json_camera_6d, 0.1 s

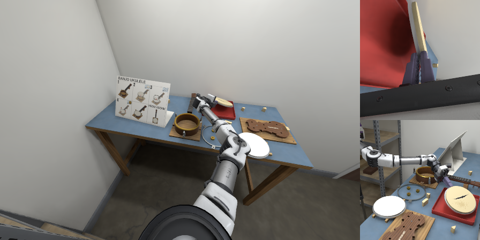R 267 -132 899, 68 -13 72, 28 -86 -42, 5. Base. Camera 599, 0 -75 -66
{"arm": {"position": [0.267, -0.132, 0.899], "rotation": [-0.674, -0.488, 0.555, 0.278, -0.863, -0.422], "gripper": 0.005}, "base": [0.000, 0.000, 0.000]}

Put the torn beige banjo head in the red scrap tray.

{"arm": {"position": [0.267, -0.120, 0.909], "rotation": [-0.673, -0.488, 0.555, 0.277, -0.863, -0.423], "gripper": 0.000}, "base": [0.000, 0.000, 0.000]}
